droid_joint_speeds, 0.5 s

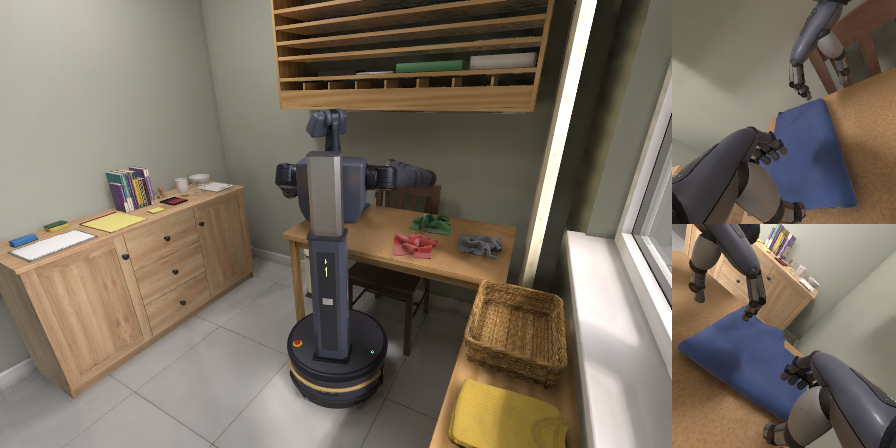R joints 74 40 -75 84 105 -59 -43, 582 -109 152, 1 10 -99, 22 97 10, 61, tips 15 9 125, 21 85 126, 4 86 125, -13 86 122, -28 88 109. L joints 60 19 -76 127 19 -115 88, 443 17 153, 14 1 -99, -98 -10 -14, 66, tips 15 -6 125, 21 -87 125, 4 -87 125, -13 -88 121, -27 -89 109. Torso joints 613. Base. Camera -1400 -304 788, 90 19 -39, 19 -98 -3

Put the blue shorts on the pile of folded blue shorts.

[-0.09, -0.19, 0.03, -0.31, 0.07, 0.04, -0.26, 0.36, 0.000, 0.000, 0.000, 0.000, 0.000, 0.000, 0.000, 0.000, 0.000, 0.000, 0.000, 0.000, 0.000, 0.000, 0.000, 0.62, -0.41, -0.72, -0.44, 0.64, 0.00, 1.20, 0.31, 0.000, 0.000, 0.000, 0.000, 0.000, 0.000, 0.000, 0.000, 0.000, 0.000, 0.000, 0.000, 0.000, 0.000, 0.000, 0.001, 0.000, 0.000, 0.000]
